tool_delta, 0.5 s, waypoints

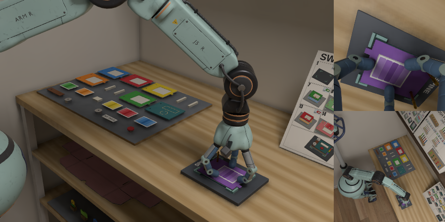R 169 557 775, 0 100 -1, -64 1 77, 54, tips 0 -35 137, 30 17 137, -30 17 136. Base. Camera 580, 1 44 90, 100 -2 0

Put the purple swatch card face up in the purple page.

R501500495500500500505t500500500i501502501m496502502
